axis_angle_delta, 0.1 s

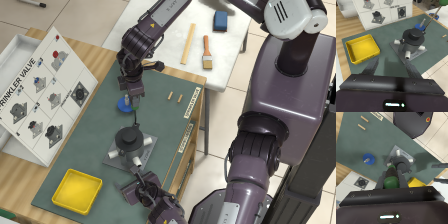R 492 -6 251, 0 0 -100, -61 79 0, 29. L 422 215 129, 63 -43 -64, -56 -83 0, 76. Base. Camera 91 801 1434, 19 -55 -81, -94 -35 1

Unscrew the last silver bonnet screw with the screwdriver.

right position: 0.0 0.0 -0.3; rotation: 0.00 0.00 1.00 26.6; gripper: 0.0
left position: 0.1 0.0 0.0
base: 0.0 0.0 0.0
